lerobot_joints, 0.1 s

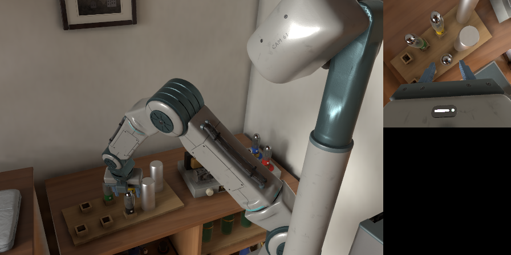R joints -45 42 -23 103 -7 28 67, 582 196 128, 30 -20 -93, -54 -84 1, 60. Torso joints 496. Base. Camera -322 501 921, 74 -44 -50, -50 -87 3
{"j1.pos": -44.7, "j2.pos": 42.4, "j3.pos": -22.8, "j4.pos": 102.6, "j5.pos": -6.9, "j6.pos": 27.6, "j7.pos": 67.1, "grip.pos": 54, "t1.pos": 495.6, "forward.pos": 0.0, "left.pos": 0.0, "turn_left.pos": 0.0}

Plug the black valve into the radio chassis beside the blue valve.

{"j1.pos": -42.4, "j2.pos": 47.0, "j3.pos": -21.8, "j4.pos": 100.9, "j5.pos": -6.2, "j6.pos": 24.4, "j7.pos": 66.5, "grip.pos": 47, "t1.pos": 495.7, "forward.pos": -0.1, "left.pos": 0.0, "turn_left.pos": 0.0}
